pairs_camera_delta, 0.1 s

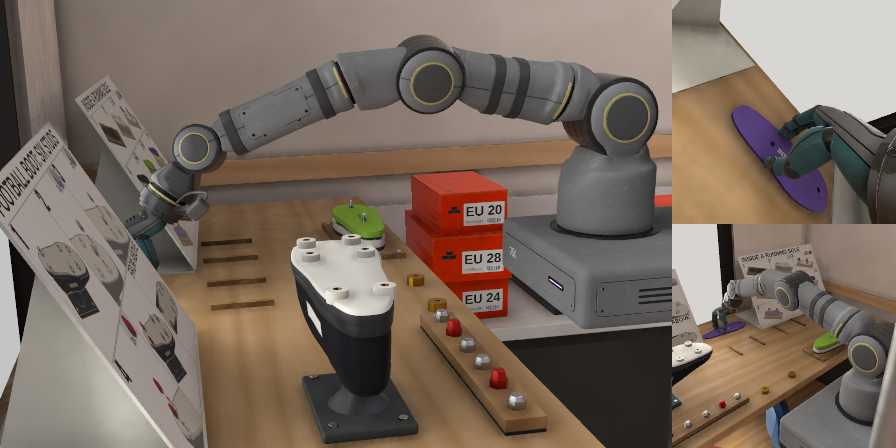R -276 94 1265, 2 97 24, -98 7 -19, 39, tips 14 19 104, 18 69 107, 3 72 106. Base. Camera 396, -3 -97 -23

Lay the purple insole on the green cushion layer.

position x=+1 y=-3 z=-1 rotation rx=+0.2 ry=+0.1 rz=-0.3 grip=-15 thumb thumb_x=+2 thumb_y=+28 thumb_z=-11 index index_x=+0 index_y=-11 index_z=-1 middle middle_x=+0 middle_y=-16 middle_z=-4 | base forward=+0 left=+0 turn_left=+0.0
